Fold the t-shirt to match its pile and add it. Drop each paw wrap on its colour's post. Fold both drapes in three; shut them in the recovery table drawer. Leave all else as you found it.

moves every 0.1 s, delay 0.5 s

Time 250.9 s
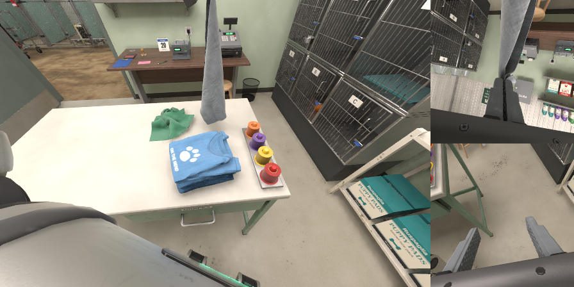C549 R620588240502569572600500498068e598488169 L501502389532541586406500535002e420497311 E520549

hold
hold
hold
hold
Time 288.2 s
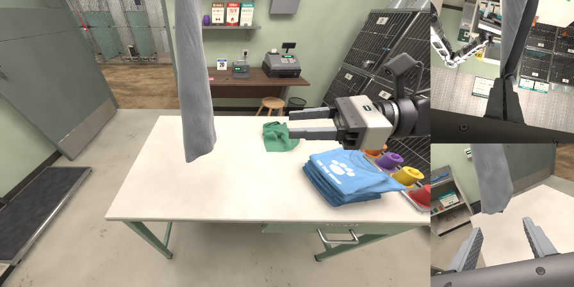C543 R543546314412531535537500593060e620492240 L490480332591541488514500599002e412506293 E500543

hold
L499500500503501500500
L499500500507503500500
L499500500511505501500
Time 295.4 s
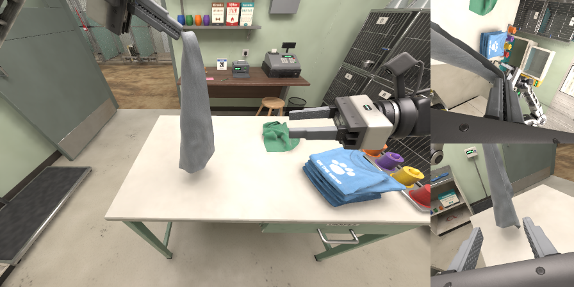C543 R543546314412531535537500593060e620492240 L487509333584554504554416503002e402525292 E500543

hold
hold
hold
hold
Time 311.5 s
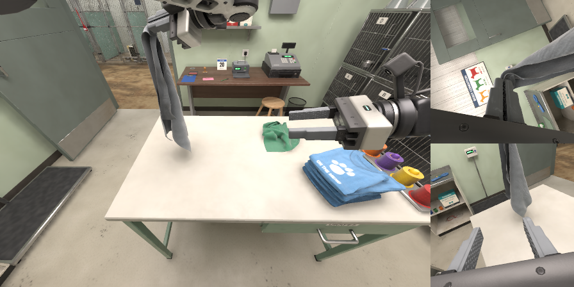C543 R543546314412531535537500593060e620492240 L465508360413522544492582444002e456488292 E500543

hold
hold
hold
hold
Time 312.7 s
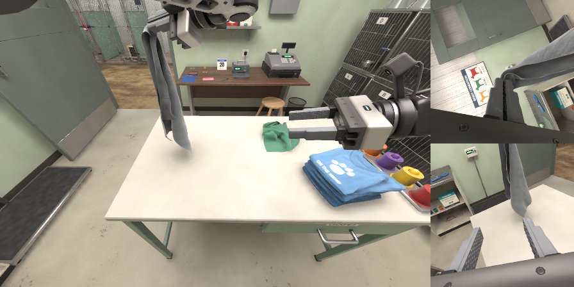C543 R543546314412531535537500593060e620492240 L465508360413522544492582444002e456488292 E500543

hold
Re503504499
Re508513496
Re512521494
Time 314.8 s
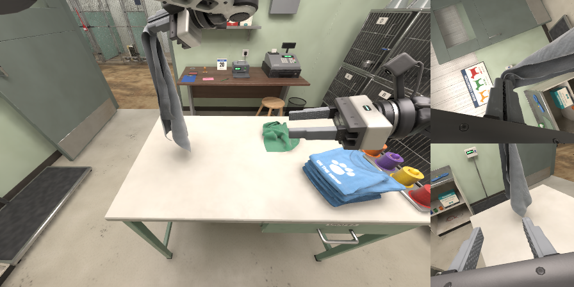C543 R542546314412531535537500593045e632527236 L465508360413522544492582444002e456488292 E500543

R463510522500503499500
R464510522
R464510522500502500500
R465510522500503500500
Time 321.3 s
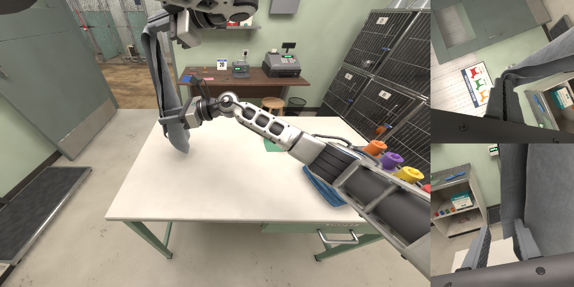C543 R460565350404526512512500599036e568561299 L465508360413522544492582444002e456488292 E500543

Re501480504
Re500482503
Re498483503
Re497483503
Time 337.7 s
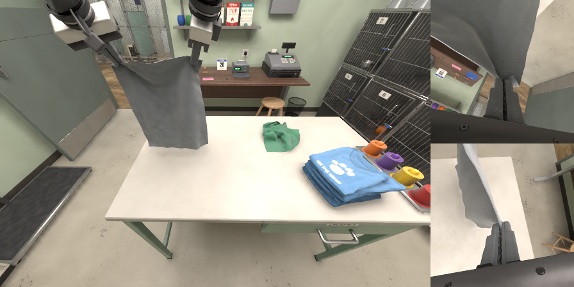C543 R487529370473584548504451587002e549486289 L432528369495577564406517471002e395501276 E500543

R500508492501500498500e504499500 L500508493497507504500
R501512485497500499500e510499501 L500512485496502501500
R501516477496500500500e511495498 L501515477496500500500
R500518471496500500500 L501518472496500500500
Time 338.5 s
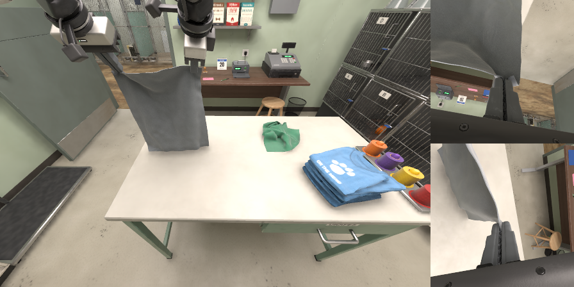C543 R487535366484581556498443582002e549483287 L432534365499582557400500498002e393503275 E500543

R501518477496500499500 L500519477496500500500
R501519478496500500500 L500519478496500500500
R500520479496500500500 L501520479496500500500
R500520479496500500500 L501521479496500500500
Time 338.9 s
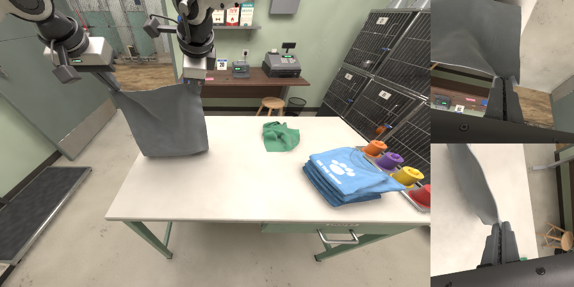C543 R487543353484584551498448585002e552480284 L432543352499585552400500498002e387506269 E500543

R500520479496500500500 L500521479496500500500
R501520479496500500500 L500520479496500500500
R501521479497500500500 L501520479496500500500
R501521479497500500500 L501521479496500500500
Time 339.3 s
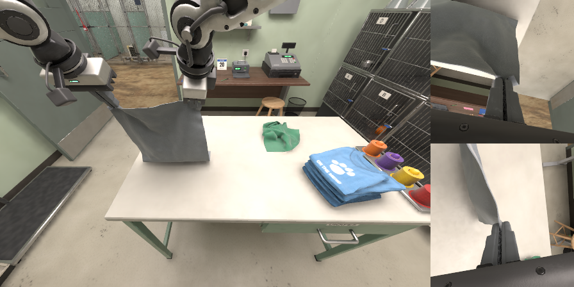C543 R488552344484587546498453588002e553478282 L432551343499588547400500498002e383509265 E500543

R500521479496500500500 L500521479496501500500
R500521479495500500500e492500499 L500521480496500500500e495506491
R501522479495500499500 L501521480496500500500e496504492
R501521480495500499500 L501521480495500500500
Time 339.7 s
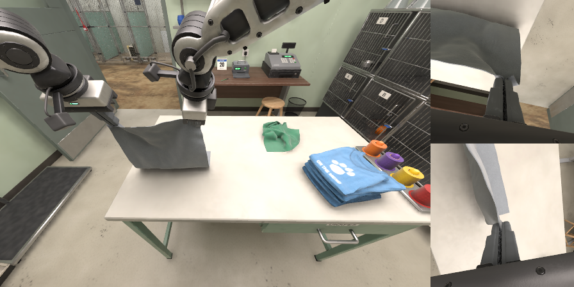C543 R488561334484590541498458591002e552477282 L432560333499591542400500498002e380513261 E500543

R500521480495500500500 L500521480495500500500
R500522480495500500500 L500521480495500500500
R501522480495499500500 L501522480495500500500
R501521480495500500500 L501522480495500500500
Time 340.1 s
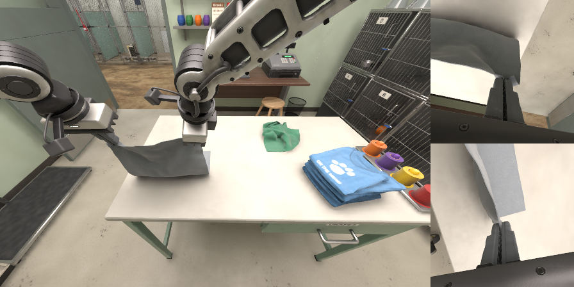C543 R488570325484592536498463593002e550477281 L432569324499593537400500498002e378517258 E500543

R501522480495500500500e493507506 L501522481495500500500
R500522480495500500500e496511510 L500522481495500499500
R500522481495500500500e500515515 L500522481495501499500
R500523481495500500500e503519518 L501522480495501500500
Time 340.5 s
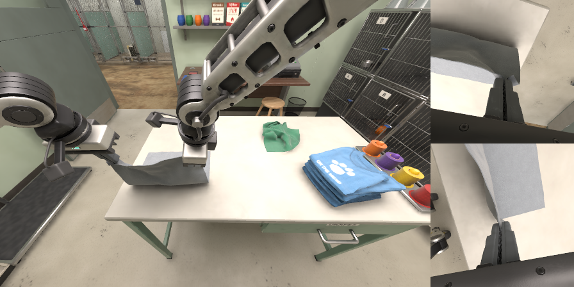C543 R488579316485594529498470595002e546478281 L432578315499595530400500498002e376520255 E500543

R501523481495500500500e505522519 L501522481496500501500
R501521482495500500500e505522518 L500522482496500500500
R501517486496500500500e501516512 L500517486496500500500e498510496
R500512490e497509505 L500512490497500500500
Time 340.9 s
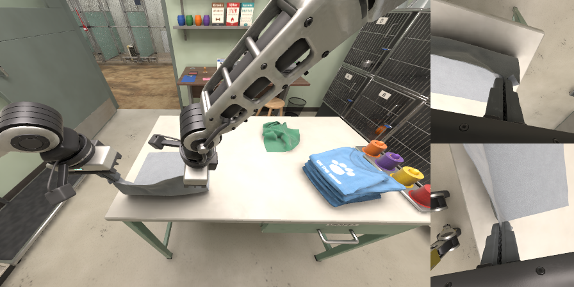C543 R488589308485596523498477597002e543481284 L433588307500597523400500498002e375524253 E500543

R500506494499500500500 L500506495
hold
L500500500
R500500501
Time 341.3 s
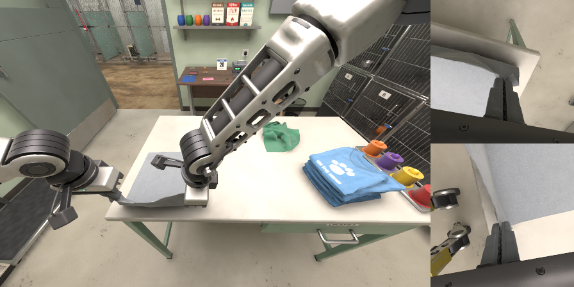C543 R488599300485598516498484599002e544490292 L433598299500599517400500498002e374527251 E500543

hold
hold
R500498503497500500500 L500499503496500500500
R500496507494500500500 L500498507492500500500
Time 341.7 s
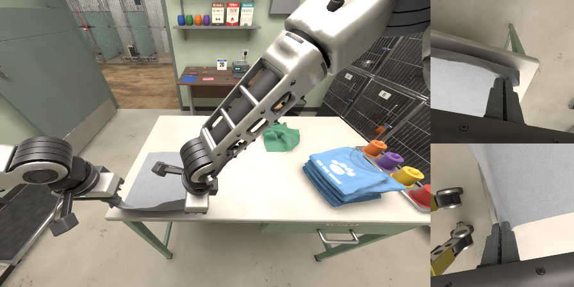C543 R488601298485598514498485599002e544492293 L433600297500599515400500498002e374529250 E500543

R501496510490500501500 L500497512489500500500
R501496513488500502500 L499497515486500500500
R500498515487500502500 L500498517484500500500
R500500516487500501500 L500500517484500500500
R500503518487500501500 L500503519486500500500
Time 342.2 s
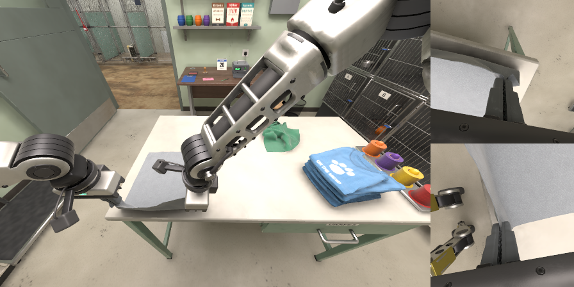C543 R488600299485598512498488599002e545493294 L433600298500599511400500498002e375529252 E500543

R500506520488500502500 L499506520487500499500e519497531
R500510522489500502500 L499510521487500499500
R499514523489500502500 L499514522487500500500
R499516522489500501500 L499516522487500500500
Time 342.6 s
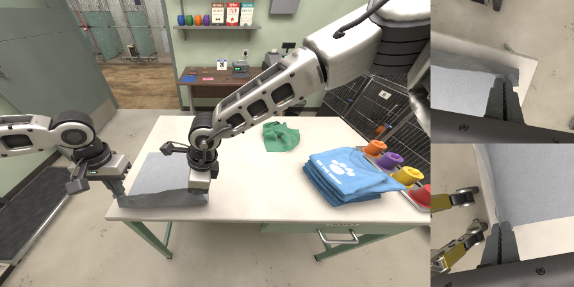C543 R488599305483598494499506600002e556502300 L433599304500599489400500498002e379525263 E500543

R499516521490500501500 L499516522488500500500
R499517520491501501500 L499517520489500500500
R500518518492501501500 L500518519490500500500
R501519518493501501500 L500519518490500500500
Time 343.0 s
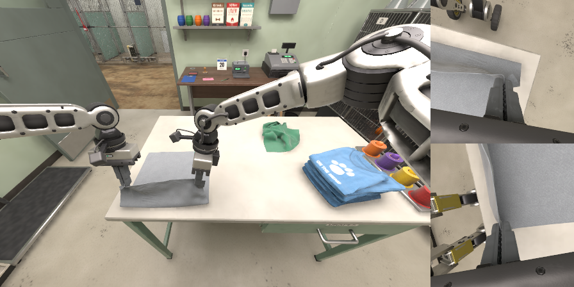C543 R489602314480595476498524597002e561516305 L432602313501595469400500498002e387525277 E500543

R501519517493501502500 L500519517491500500500
R500516512495501501500 L500516513493500501500
R500512508497500500500 L500511508495500501500
R500506504498500500500 L499506504
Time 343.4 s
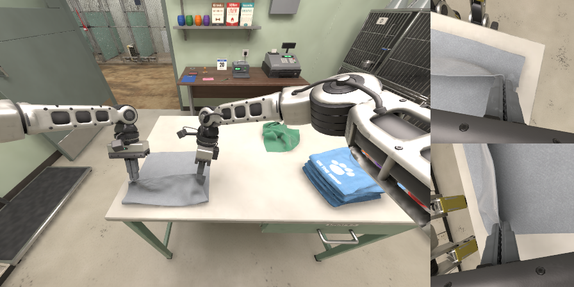C543 R488610323478590462498539592002e556531306 L432610322501587452400500498002e399531290 E500543

hold
hold
L500499500500500500500
hold
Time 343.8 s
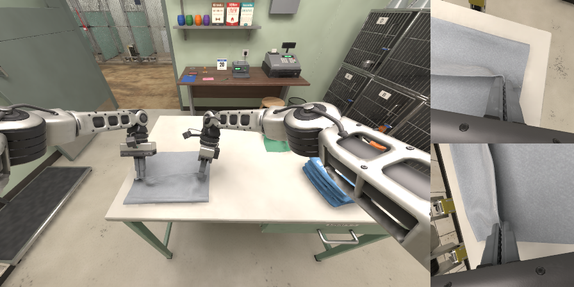C543 R489617328476586454498547588002e548543305 L433617328501580440400500498002e413541298 E500543

hold
R500503503500500500523 L500503503500500500523
R500505505 L500506505
R500504503 L500505504
L500501501
R500497501501500500500 L499497501501500500500
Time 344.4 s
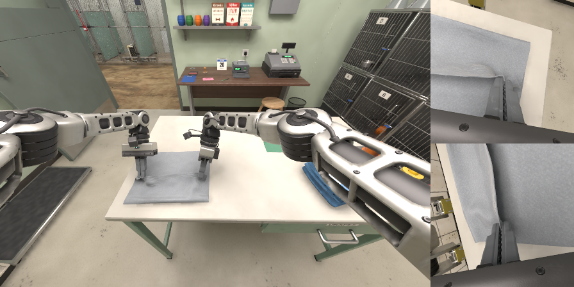C543 R489618329476585453498548588002e545545304 L433618329501580440400500498002e416543299 E500543

R501495504502500500500 L499494503502500500500
R501495510504500500500 L498495509503500500500
R501498514505500500500 L498498514504500500500
R500499516504500500500 L498499517505500500500
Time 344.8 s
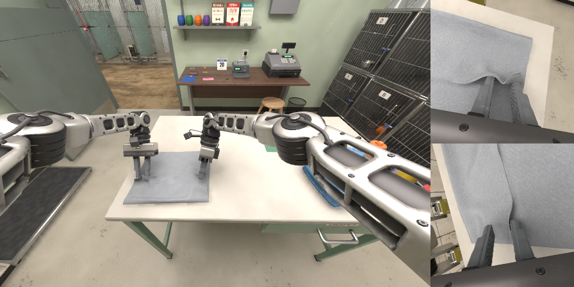C543 R489620330476585453498548588025e543547303 L433620331501580440400500498025e418545300 E500543

R501500515504500500500 L498499516505500500500
R500499512 L498499513503500500500
R501499509502500500500 L499500509502500500500
hold
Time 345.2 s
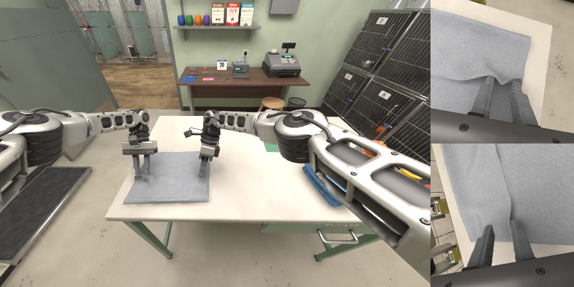C543 R489618333476586456498545589025e544546304 L432618332501581442400500498025e418543300 E500543

R500501501501500500500
L500500500
hold
R500500501500500500512 L500500500501501500512
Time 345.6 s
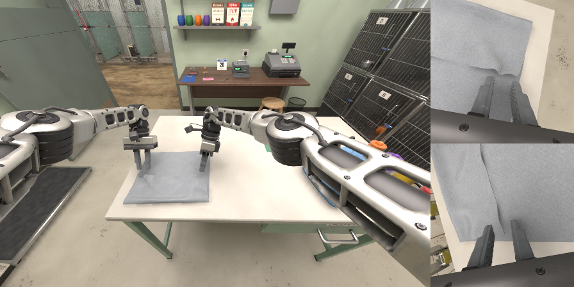C543 R489618339476589460499540591025e539547302 L431617339501585447400500498025e422544302 E500543

R500499503501502500500 L499500502503502499500
R501499504503505500500 L498499504505504498500
R502498507504508499500 L498498506508507497500e487487498
R503498509505510499500 L499497508510509497500
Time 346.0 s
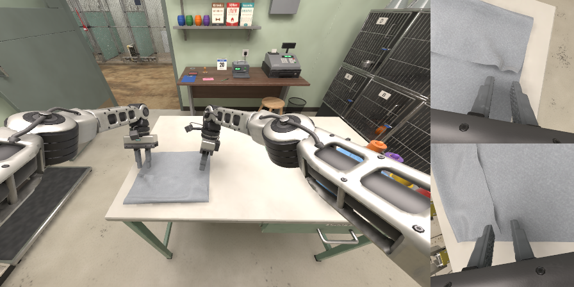C543 R489618340476589462498539592025e538547302 L431617340501585448400500498025e423545302 E500543

R502498509506510500500 L498498508510510496500
R502497510506511500500 L498498508510510496500
R502497510505511499500 L498497509511510496500
R503497509505510499500 L498497509511509495500
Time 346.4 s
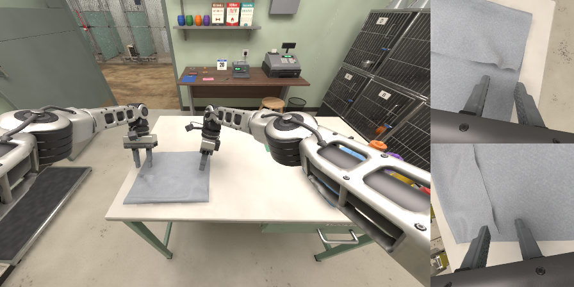C543 R490617341475590464502537593037e541546303 L431617341501587451400502501037e421543301 E500543

R503498509506510499500 L498498508511509495500
R502498510506511500500 L498498508511510496500
R502498509505510500500 L497498508510510496500
R503498509505510499500e504487501 L497498509510509496500
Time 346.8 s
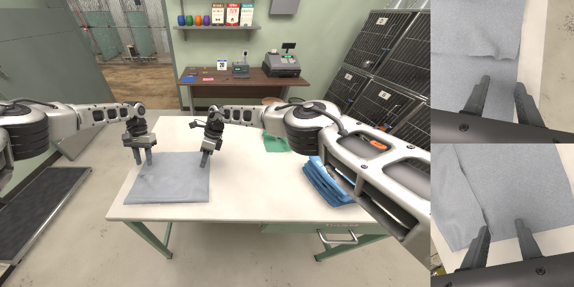C543 R490617345471593476516529594037e549541305 L430617344500594465402506516037e414538299 E500543

R503498510505510499500 L498498509511509496500e487494491
R502497510506511499500 L498498508511510496500
R502498509506511499500 L498497508511510496500
R502498509505510500500 L498498509511510496500
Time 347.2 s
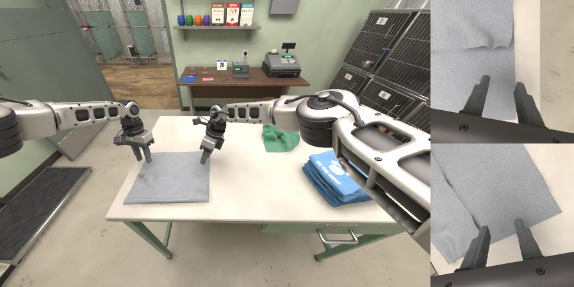C543 R492616349469595489532521592037e554537306 L429616348502598481406508532037e407535295 E500543

R503498510505510500500e503494500 L498498509510509496500
R503498510506510499500e503496500 L498498508510509496500
R502498509506510499500e502497500 L498498508511510496500
R501497509505510499500e500498500 L497498507510510496500
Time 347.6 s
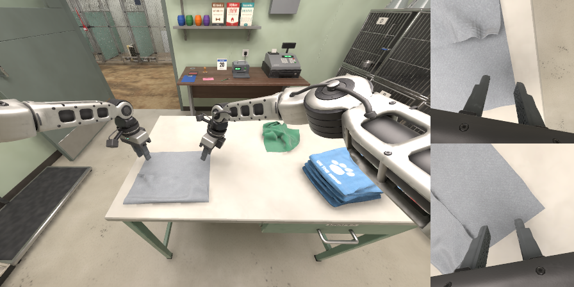C543 R493614353470595501546513588037e555531306 L428614352507600496412508547037e401533291 E500543

R502498507504508499500e500498500 L498498506508507496500
R501499504503505500500e501498500 L499499505506505497500
R501500502502503500500e502500500
hold
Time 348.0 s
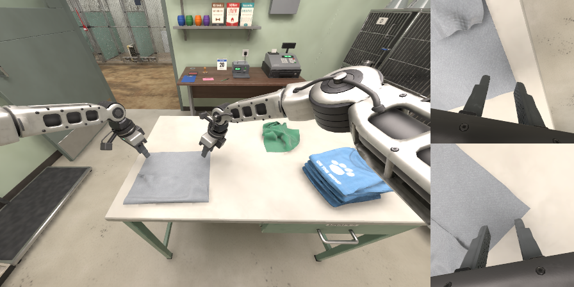C543 R494614357472595514559506580037e556528306 L427613356513599511420504560037e396533287 E500543

hold
hold
hold
R497502503 L504502503
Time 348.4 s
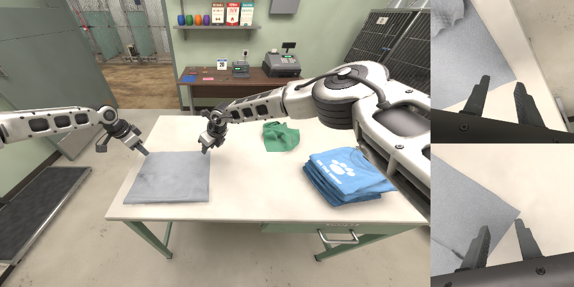C543 R495613360475594523568500573037e557527306 L427612358520596521428500569037e392534283 E500543

R494504505 L507504506
R492507506 L509507508
R492509508 L510510508
R493511507 L509511508
R495511505 L506512506
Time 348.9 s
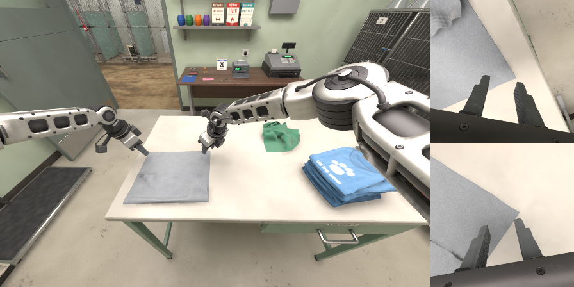C543 R495613361475594524569500572037e557528306 L427613359520596521428500569037e392535283 E500543

R497512502 L503513503
R498513501 L501513501
R500511501 L500511500
R500509500 L500508500
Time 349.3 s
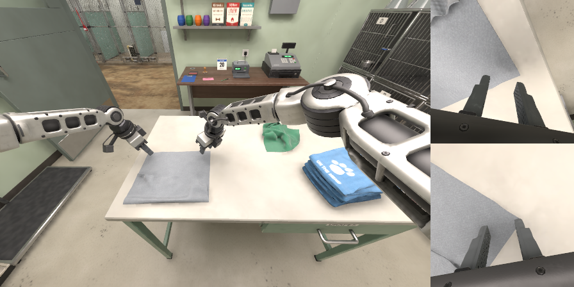C543 R492616363475594524569500572037e553532306 L430615362520596521428500569037e396537287 E500543

hold
L500501500
hold
hold
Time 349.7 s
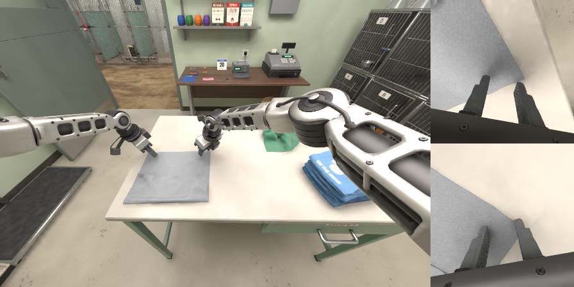C543 R490621365475594524569500572037e549538306 L432621363520596521428500569037e399540289 E500543

R499502499499500500492 L501501499500500500492
R497502497 L503501498
R496502496 L503501497500500500492
R497502496500500500492 L503501497
R497502496 L503501497500500500492
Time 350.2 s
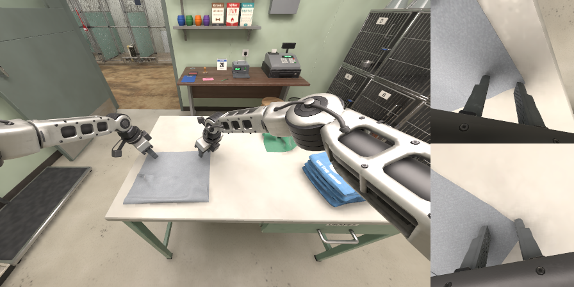C543 R490623365475594524569500572037e549539305 L432623363520595522428500569037e399541289 E500543

R497502496500500500492 L503501497
R496502496 L503501497499500500494
R497502496499500500494 L503501497
R497502496 L503501497500500500497e500496501
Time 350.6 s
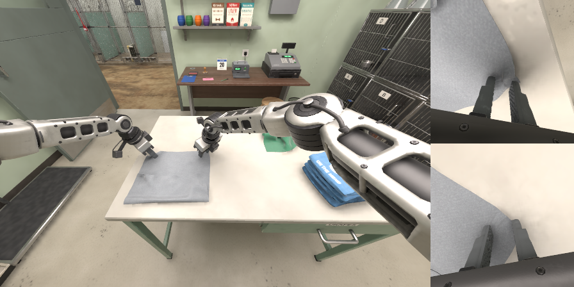C543 R489623364475594524569500572021e548539305 L433623362520595522428500569022e399541289 E500543

R497502496499500500497 L503501497
hold
hold
L500501500500500500497
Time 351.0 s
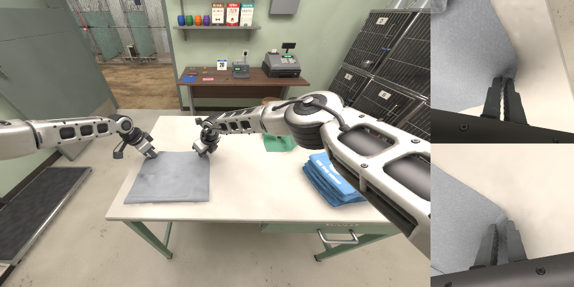C543 R488623363475594524569499572005e548538305 L434623361520596521428500569006e398540289 E500543

hold
hold
R500495497501497500500 L499494498501503500500
R500488495503493500500 L499487496503507500500
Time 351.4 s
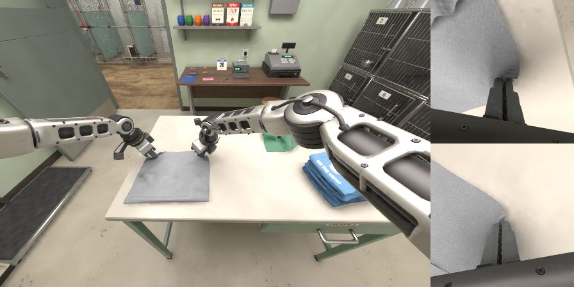C543 R487623362475594524569500572002e548538305 L435623360520595522428499569002e398539289 E500543

R500481494506490500500 L499481494505510500500
R500479490507488500500 L500478491507512500500
R501481488507487500500 L500481489507513500500
R500484487506487501500e517485500 L499484488507513500500
R500486486506487501500e518487499 L499487486507513500500
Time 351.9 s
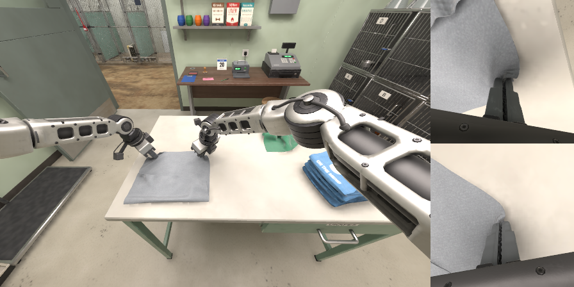C543 R487622361475594524568500573002e548537305 L435622359520595522429499570002e397538288 E500543

R500487485507487500500e515485498 L500488485507513500500
R500488483507487500500e514487498 L500488484507513500500
R500490482506487500500e517493498 L500490484507514500500
R500491483507487500500e515494498 L500492483506514500500
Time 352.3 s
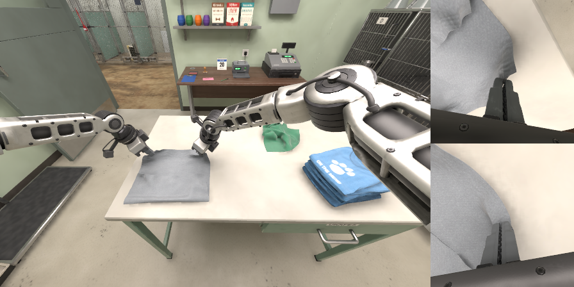C543 R487614357471591528555492583002e554527306 L435613356524593527442492581002e391535282 E500543

R500493483507487500500 L500493483506513500500
R500495482506487500500e514497498 L500495483507513500500
R501496483506487500500e516505499 L500497484507513500500
R501499485507487500500 L500499485507513500500
